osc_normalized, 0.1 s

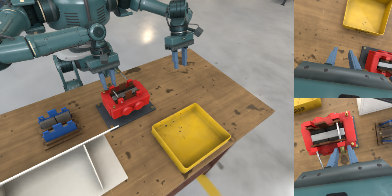R 418 -45 975, 34 1 -94, 1 -100 0, 28. L 506 241 1034, 36 1 -93, 0 -100 -1, 34. Base. Camera 911 -232 1480, -53 41 -74, 55 83 7

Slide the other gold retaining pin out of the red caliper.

[0.000, 0.000, 0.000, 0.000, 0.000, 0.000, 1.00, 0.000, 0.000, 0.000, 0.000, 0.000, 0.000, 0.37, 0.000, 0.000, 0.000]
